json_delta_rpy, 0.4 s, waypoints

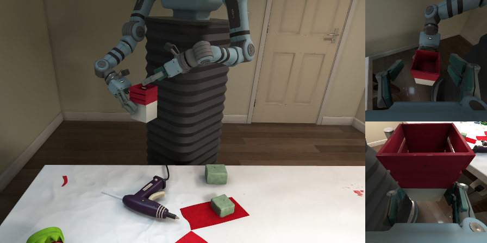R 351 44 95, -18 83 -53, 98 21 0, 77. L 337 98 218, 27 -81 -51, -94 -34 4, 100. Camera 987 814 485, -69 -59 -42, -66 75 5

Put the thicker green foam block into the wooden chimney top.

{"right": {"position": {"x": -0.1, "y": 0.0, "z": 0.2}, "rotation": {"roll": -0.1, "pitch": -0.1, "yaw": -0.1}, "grip": 0.55}, "left": {"position": {"x": 12.1, "y": 68.6, "z": -11.8}, "rotation": {"roll": -9.7, "pitch": 4.3, "yaw": 20.7}}}
